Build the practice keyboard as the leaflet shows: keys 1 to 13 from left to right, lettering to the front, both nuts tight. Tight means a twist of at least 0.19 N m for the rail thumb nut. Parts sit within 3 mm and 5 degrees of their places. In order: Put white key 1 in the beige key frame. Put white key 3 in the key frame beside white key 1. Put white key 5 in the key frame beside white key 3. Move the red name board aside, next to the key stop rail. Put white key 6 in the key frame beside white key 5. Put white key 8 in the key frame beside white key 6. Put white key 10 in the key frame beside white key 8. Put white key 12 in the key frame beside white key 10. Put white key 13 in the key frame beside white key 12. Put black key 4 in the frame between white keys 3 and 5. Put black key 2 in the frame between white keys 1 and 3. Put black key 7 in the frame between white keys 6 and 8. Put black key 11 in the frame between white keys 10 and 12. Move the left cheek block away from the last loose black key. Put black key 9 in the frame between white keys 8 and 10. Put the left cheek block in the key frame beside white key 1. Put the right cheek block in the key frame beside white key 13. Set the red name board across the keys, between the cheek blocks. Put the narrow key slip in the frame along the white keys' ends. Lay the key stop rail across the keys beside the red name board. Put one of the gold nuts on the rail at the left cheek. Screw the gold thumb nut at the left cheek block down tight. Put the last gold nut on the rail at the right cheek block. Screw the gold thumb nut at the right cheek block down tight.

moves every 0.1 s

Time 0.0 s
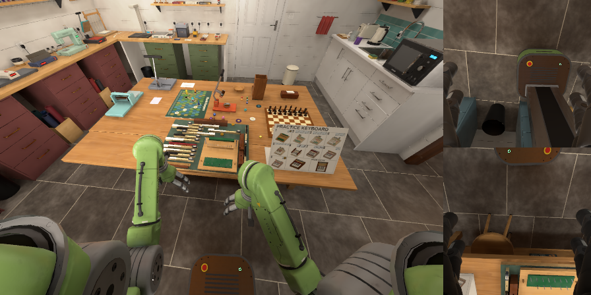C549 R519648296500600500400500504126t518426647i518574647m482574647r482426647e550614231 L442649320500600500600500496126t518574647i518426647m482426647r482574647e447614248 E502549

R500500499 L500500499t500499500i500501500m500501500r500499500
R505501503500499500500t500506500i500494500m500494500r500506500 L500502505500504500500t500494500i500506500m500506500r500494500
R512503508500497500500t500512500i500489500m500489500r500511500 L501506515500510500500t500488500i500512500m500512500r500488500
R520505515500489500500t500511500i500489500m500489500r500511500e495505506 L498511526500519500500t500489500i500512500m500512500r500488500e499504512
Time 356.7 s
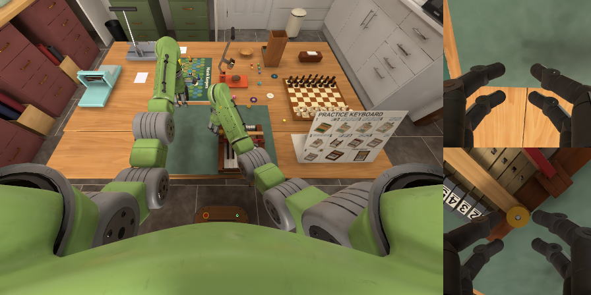C563 R493669362498600502430500429033t518475647i518525647m482525646r482475647e525619291 L447642385500600500500500400027t518522647i518479647m482479647r482522647e448591308 E500563

hold
R501500499500502501500
R501501499500503501500
R501502499500504500500
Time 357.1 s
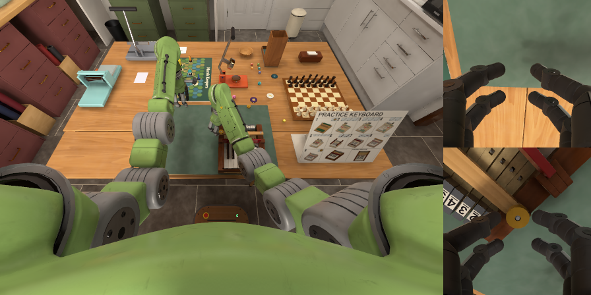C563 R493670362498600502428499430033t518475647i518525647m482525646r482475647e525620291 L447642385500600500500500400027t518522647i518479647m482479647r482522647e448591308 E500563

R500502499500505500500
hold
hold
R501499499
Rt500505500i500494500m500496500r500505500
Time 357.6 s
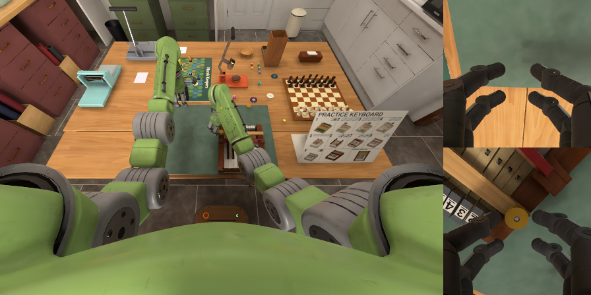C563 R493671362498600502425499433033t518475647i518525647m482525646r482475647e525620291 L447642385500600500500500400027t518522647i518479647m482479647r482522647e448591308 E500563

hold
Rt500505500i500494500m500496500r500505500
Rt500505500i500494500m500496500r500505500
Rt500505500i500499499m500496500r500505500
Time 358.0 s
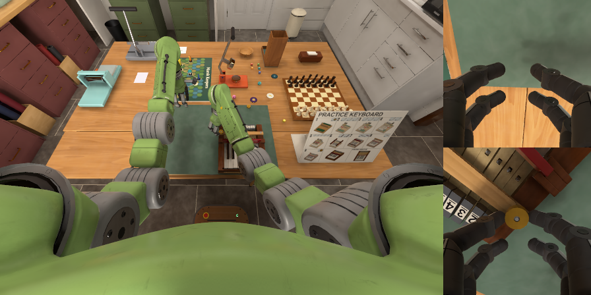C563 R493671362498600502425499433022t518481647i518519647m482520646r482481647e525620291 L447642385500600500500500400027t518522647i518479647m482479647r482522647e448591308 E500563

Rt500500499m500496500r500505500
Rt500499499m500496500r500505500
Rm500496500r500505500
Rm500496500r500505500
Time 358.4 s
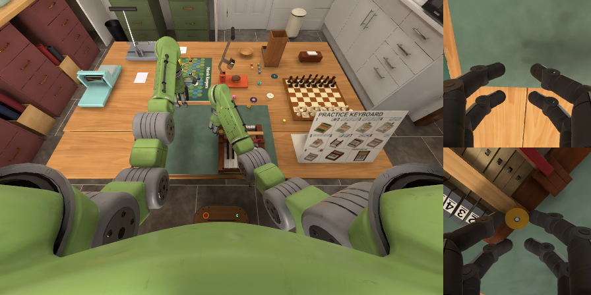C563 R493671362498600502425499433024t518480646i518520646m482515646r482487647e525620291 L447642385500600500500500400027t518522647i518479647m482479647r482522647e448591308 E500563

Rt500499500i500500501m500496500r500505500
Rm500496500r500505500
Rm500496500r500505500
Ri500500499m500496500r500505500
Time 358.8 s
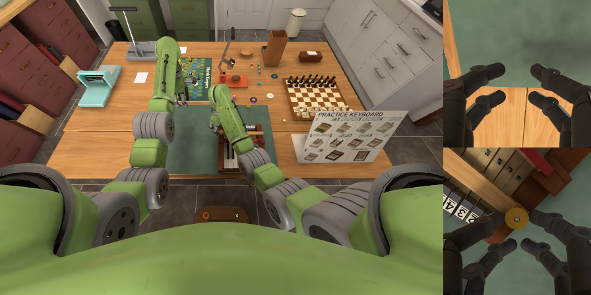C563 R493671362498600502425499433025t518479646i518520647m482511646r482493647e525620291 L447642385500600500500500400027t518522647i518479647m482479647r482522647e448591308 E500563

Rm500496500r500504500
Rm500495500
Rm500495500
Ri500499500m500498499r500503499
Rt500509497i500486495m500487493r500515492
Rt500501500i500498500m500496499r500502499
Rm500498499r500502499
Rt500508498i500487496m500486494r500515493
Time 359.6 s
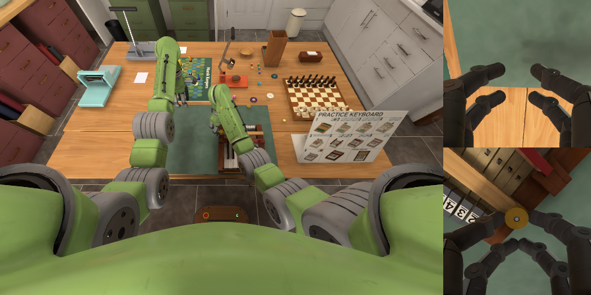C563 R493671362498600502425499433020t518482646i518518646m482507646r482496647e525620291 L447642385500600500500500400027t518522647i518479647m482479647r482522647e448591308 E500563

Rt500517493i500474489m500474485r500527484
Rt500522489i500467483m500468479r500533477
Rt500521490r500532478
Rt500522490i500468483m500468479r500533478
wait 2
R501499499500503500500
R502499500500509500500
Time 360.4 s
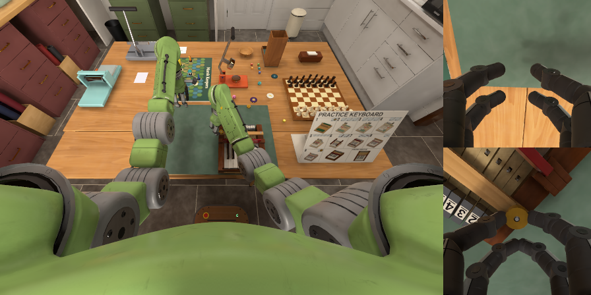C563 R493671362498600502424499435018t519483645i518517646m482506646r482497646e525620291 L447642385500600500500500400027t518522647i518479647m482479647r482522647e448591308 E500563

R503499500500513500500
R503498500500515500500
R503498500500515500500
R502499500501515500500
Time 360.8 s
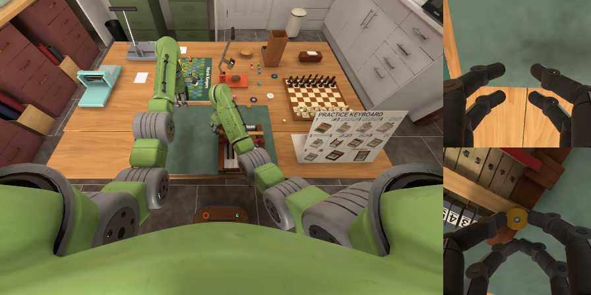C563 R494671362498600502413499451017t518484645i518517646m482506646r482497646e526620291 L447642385500600500500500400027t518522647i518479647m482479647r482522647e448591308 E500563

R502499500501512500500
R502499499500506500500
R501499499
hold
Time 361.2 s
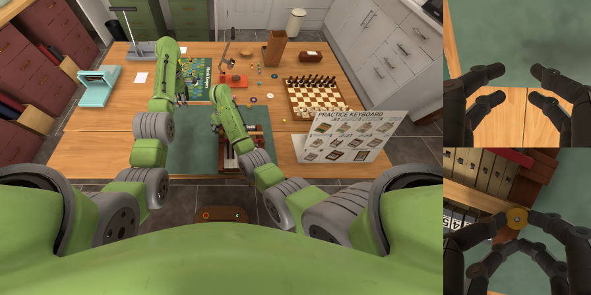C563 R495671363498600502408499461017t518484645i518517646m482506646r482497646e526621291 L447642385500600500500500400027t518522647i518479647m482479647r482522647e448591308 E500563

hold
R501499499500503500500
R502499499500508500500
R502499499500511500500
